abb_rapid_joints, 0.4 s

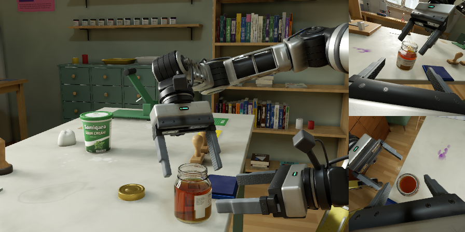R joints 69 34 -64 81 -87 73 -40, 539 -81 98, 10 58 -81, 98 -17 0, 88. L joints 71 40 -103 106 -41 -17 -67, 494 -15 65, 55 -80 -24, -82 -57 0, 110. Torso joints 350. Camera 863 429 325, -48 -85 -21, -87 49 -1
T_ROB_R: MoveAbsJ [69.1,34.2,-63.7,81.4,-86.9,72.6,-40.0], vmax, fine, tool0;
T_ROB_R: g_MoveTo 87.9;
T_ROB_L: MoveAbsJ [70.9,40.1,-103.4,105.8,-40.7,-16.6,-66.9], vmax, fine, tool0;
T_ROB_L: g_MoveTo 110.0;
Set_torso [350.2];

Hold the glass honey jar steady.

T_ROB_R: MoveAbsJ [70.0,34.5,-63.4,81.8,-86.4,73.6,-39.4], vmax, fine, tool0;
T_ROB_L: MoveAbsJ [70.6,37.0,-103.1,102.6,-40.3,-16.5,-66.7], vmax, fine, tool0;
